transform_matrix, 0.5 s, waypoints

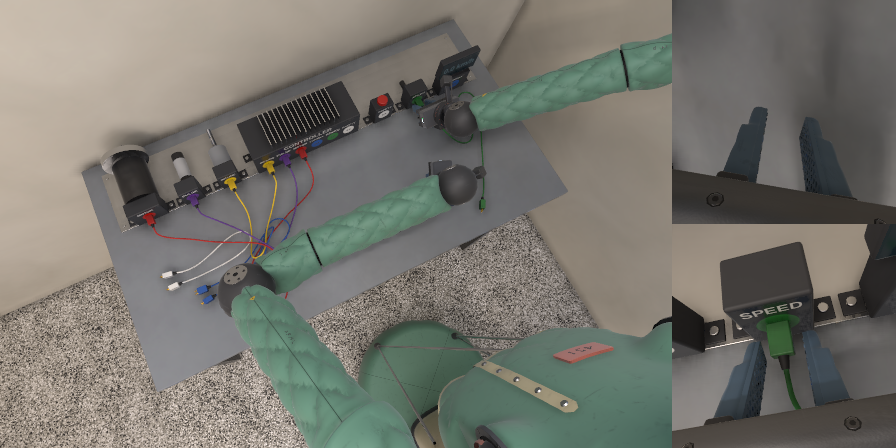R 799 -276 45, 69 -1 -73, -1 -100 0, 31. L 570 -162 85, 36 -14 -92, -87 32 -38, 28. Base. Camera 320 257 1141, 24 -13 -96, -45 -89 1
right matrix: 0.726 -0.015 0.687 0.799 -0.008 -1.000 -0.012 -0.276 0.687 0.003 -0.726 0.045; gripper: 0.031
left matrix: -0.350 -0.866 0.357 0.570 -0.937 0.321 -0.138 -0.162 0.005 -0.383 -0.924 0.085; gripper: 0.028
base: 0.000 0.000 0.000

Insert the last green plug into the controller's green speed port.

right matrix: 0.727 -0.014 0.686 0.767 -0.007 -1.000 -0.013 -0.275 0.687 0.005 -0.727 0.078
left matrix: 0.023 -0.961 0.275 0.537 -1.000 -0.023 0.003 -0.194 0.004 -0.275 -0.961 0.079
